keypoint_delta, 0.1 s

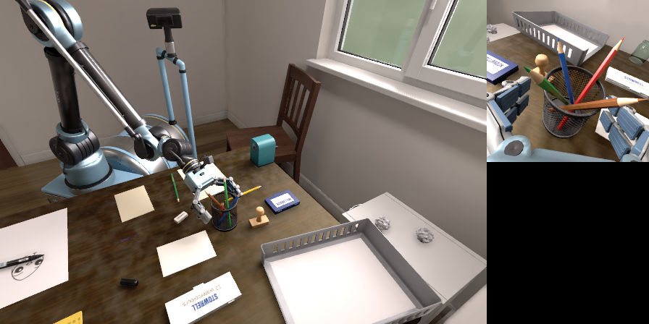R -54 587 549, 64 47 -60, -68 0 -73, 120. Camera 647, 0 59 81, 100 -1 0

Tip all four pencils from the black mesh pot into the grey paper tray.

R500500500
